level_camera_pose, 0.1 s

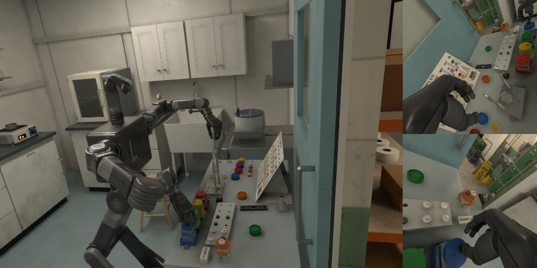R -134 752 1043, 1 100 2, 61 1 -79, 19, tips 14 32 123, 24 66 126, 7 66 126, -10 40 66, -21 39 60. L 16 564 1595, 0 100 -1, -60 0 80, 27, tips 15 -26 125, 24 -67 125, 6 -68 125, -10 -40 66, -21 -39 60. Base. Camera 867, -3 32 95, 99 10 0
R467688511501600502561501421019t500500500i500500500m500500500r500500500l500500500 L504641649500600499440500580027t500500500i500500500m500500500r500500500l500500500 B500500500

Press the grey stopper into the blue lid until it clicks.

R466692510500600500560500420025t502493503i501500500 L504641649500600500440500580027
